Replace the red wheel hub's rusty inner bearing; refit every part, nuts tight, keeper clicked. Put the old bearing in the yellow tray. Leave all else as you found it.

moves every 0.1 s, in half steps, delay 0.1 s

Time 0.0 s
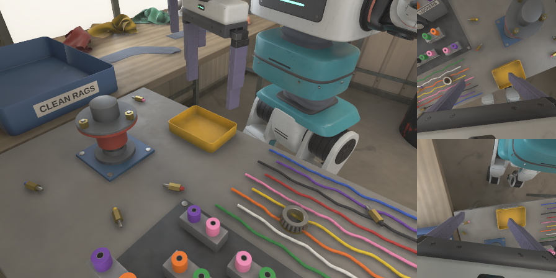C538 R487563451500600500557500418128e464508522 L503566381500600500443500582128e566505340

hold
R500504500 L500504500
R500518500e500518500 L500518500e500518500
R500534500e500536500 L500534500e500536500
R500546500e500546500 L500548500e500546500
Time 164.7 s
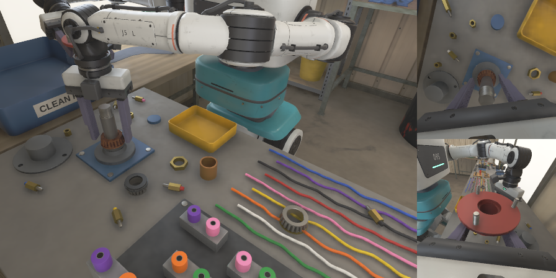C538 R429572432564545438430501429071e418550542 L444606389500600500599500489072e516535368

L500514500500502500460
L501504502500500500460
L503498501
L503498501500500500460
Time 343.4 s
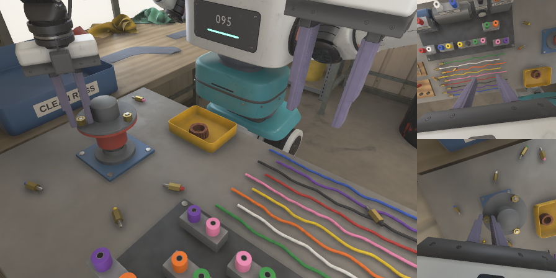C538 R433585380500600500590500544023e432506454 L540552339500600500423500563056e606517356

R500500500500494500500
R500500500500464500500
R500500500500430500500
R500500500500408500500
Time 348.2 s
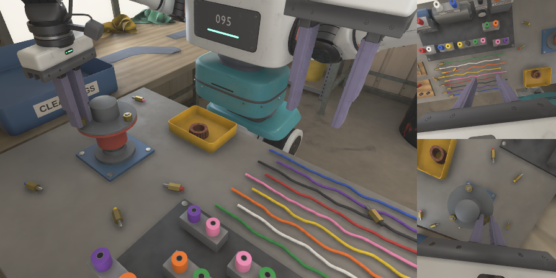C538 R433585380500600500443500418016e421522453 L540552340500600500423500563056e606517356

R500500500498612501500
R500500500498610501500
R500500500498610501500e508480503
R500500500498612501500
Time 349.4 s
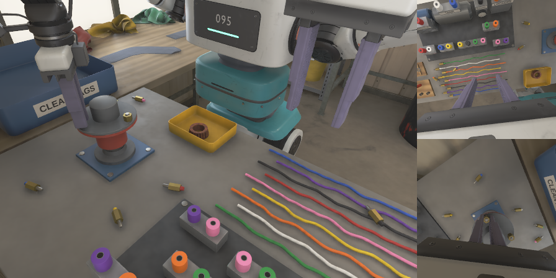C538 R434585379500600500508500600016e427512454 L540552339500600500423500563056e606517356

R498500501500612500500e520476500
R498500501500610500500
R498500501501600502500
R500500500501584502510
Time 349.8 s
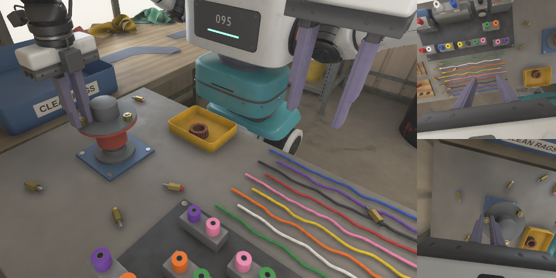C538 R434585379500600500572500570016e431507454 L540552339500600500423500563056e606517356

R500500500500550500507
hold
hold
hold
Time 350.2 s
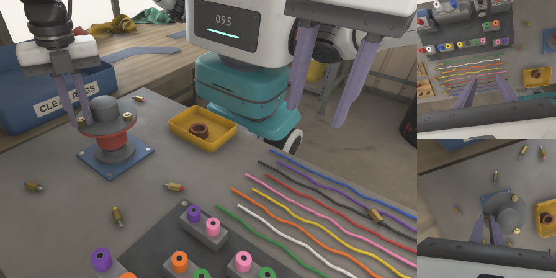C538 R434585379500600500589500545026e432506454 L540552339500600500423500563056e606517356

hold
R500500500500494500500
R500502500500464500500
R500500500500432500500
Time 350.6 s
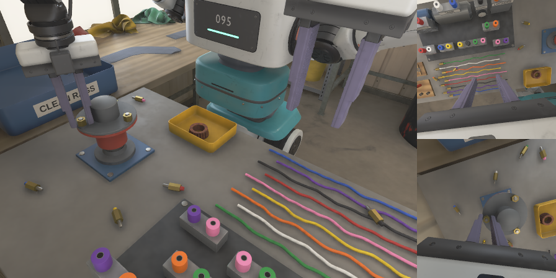C538 R434586379500600500584500555023e431507454 L540552339500600500423500563056e606517356

R500500500500408500500
R498500501500394500500
R500500500500390500500
R500500500500390500500
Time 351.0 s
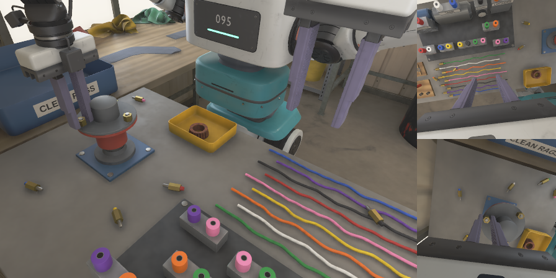C538 R433585379500600500524500597023e427511454 L540552340500600500423500563056e606517356

R500500500501390502500
R500500500500388500500e491514499
R500502500500388500500
R500500500500390500500
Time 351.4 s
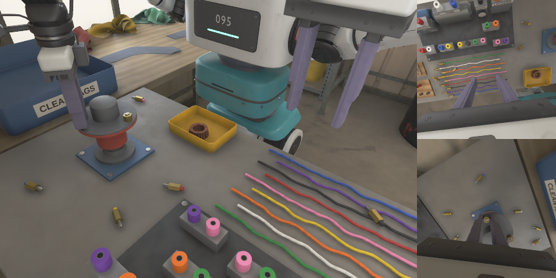C538 R433586380500600500452500588023e425515454 L540552339500600500423500563056e606517356

R500500500500390500500
R500500500500388500500
R500500500500388500500
R500500500500390500500e494512496
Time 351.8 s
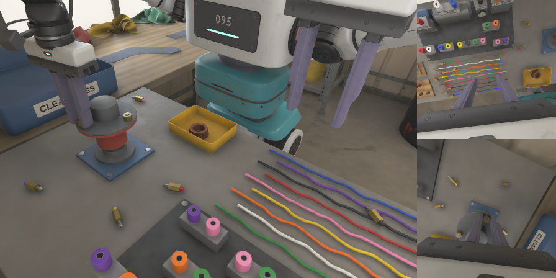C538 R434586380500600500403500523023e422519454 L540552339500600500423500563056e606517356

R500500500500390500500
R500500500500390500500
R500500500502388499500
R499500498501388502500
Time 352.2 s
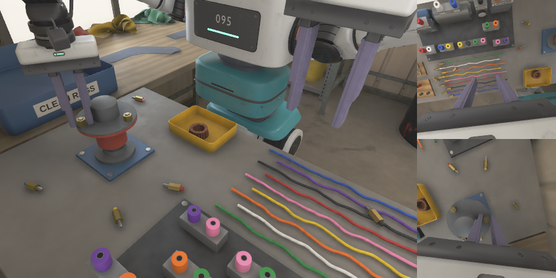C538 R433585380500600500424500435023e421523454 L540552340500600500423500563056e606517356

R502500499500390500500e497508499
R500502500502390499500
R500500500500388500500
R500500500500388500500
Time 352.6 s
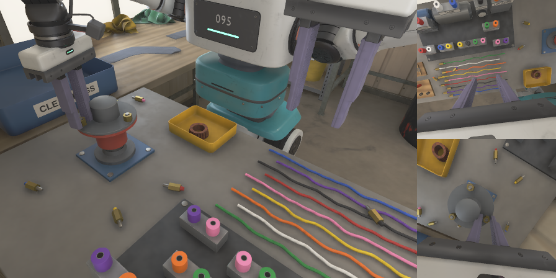C538 R433586379500600500486500401023e420525453 L540552340500600500423500563056e606517356

R500500500500390500500
R500500500501392502500
R500500500501400502500
R500500500500416500500e499502498
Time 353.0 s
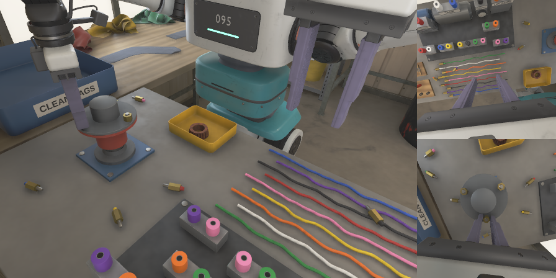C538 R434585379499600500563500422023e419528453 L540552339500600500423500563056e606517356

R500500500500450500500
hold
hold
R500500500500500500477
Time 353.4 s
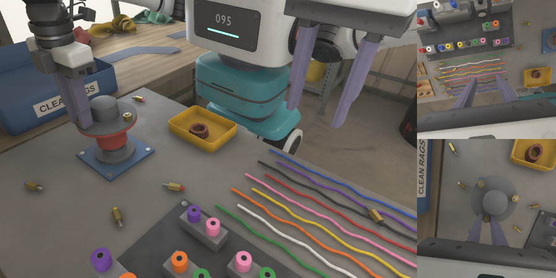C538 R434585379500600499584500445023e419528453 L540552339500600500423500563056e606517356

hold
hold
hold
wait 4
R500500500500536500500
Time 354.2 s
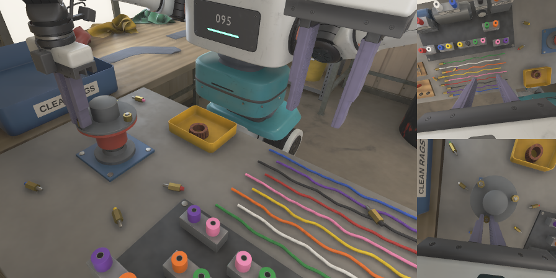C538 R434585379499600499584500445016e419528453 L540552340500600500423500563056e606517356

R500500500500572500500
R500500500500594500500
R500500500500604500500
R500500500500610500500e505486502
